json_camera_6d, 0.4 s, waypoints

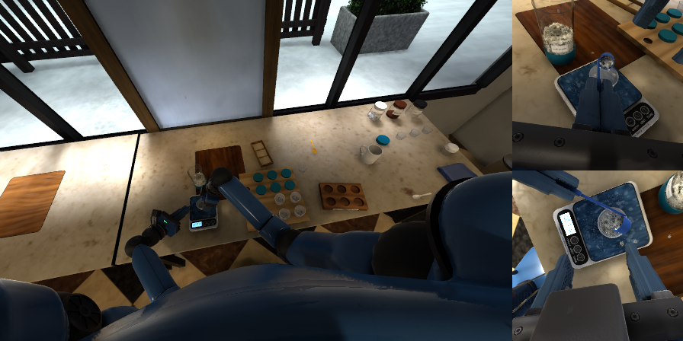R -214 135 820, -42 49 76, -1 -84 54, 66. L -317 178 834, 45 -41 79, 85 47 -25, 6. Base. Head -10 57. Camera 922, 0 -54 -84
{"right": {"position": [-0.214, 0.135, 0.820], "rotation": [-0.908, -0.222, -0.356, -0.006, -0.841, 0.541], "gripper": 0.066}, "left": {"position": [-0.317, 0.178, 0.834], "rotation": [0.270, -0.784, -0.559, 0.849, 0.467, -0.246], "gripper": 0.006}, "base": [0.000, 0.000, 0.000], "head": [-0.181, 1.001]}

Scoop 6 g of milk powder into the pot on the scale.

{"right": {"position": [-0.214, 0.135, 0.820], "rotation": [-0.907, -0.226, -0.356, -0.003, -0.841, 0.541], "gripper": 0.066}, "left": {"position": [-0.320, 0.193, 0.849], "rotation": [0.135, -0.687, -0.714, 0.852, 0.448, -0.269], "gripper": 0.000}, "base": [0.000, 0.001, 0.000], "head": [-0.181, 1.000]}
